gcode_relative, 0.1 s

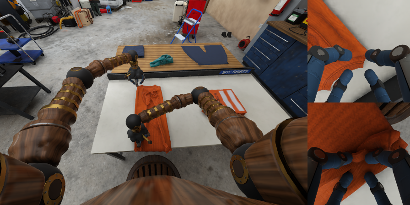R 342 79 24, 0 0 -100, 0 100 0, 39, tips 0 -30 179, 29 0 179, 0 29 179, -30 0 179. L 858 91 88, 0 0 -100, 0 100 0, 41, tips 0 30 179, 30 0 179, 0 -30 179, -30 0 179. Base. Head -5 55. Camera 110 -6 806, 57 -5 -82, -9 -100 0

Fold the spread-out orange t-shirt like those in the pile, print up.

T1 G91 G1 X-0.8 Y0.0 Z-0.1 A0.0 B0.0 C0.0 S40.4
